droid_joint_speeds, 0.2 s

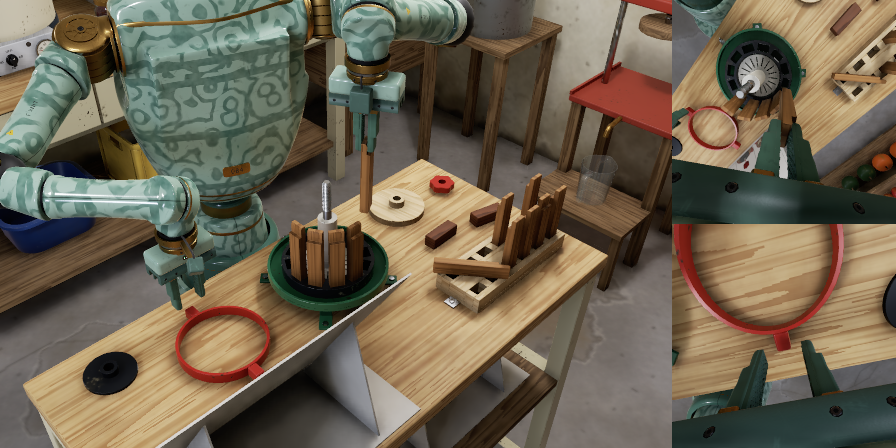R joints 73 41 -79 107 -145 110 8, 455 -181 58, 0 0 -100, 35 -94 0, 38. L joints 109 29 -77 89 153 -139 -103, 501 139 322, -1 0 -100, 63 77 0, 9. Torso joints 316. Base. Camera 1391 -282 921, -73 30 -61, 39 92 -1

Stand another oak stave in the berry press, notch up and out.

[0.00, 0.00, 0.00, 0.00, 0.00, 0.00, 0.00, 0.66, -0.24, 0.09, 0.12, 0.23, -0.32, 0.13, -0.02, 1.00, 0.000, 0.000, 0.000, 0.00]
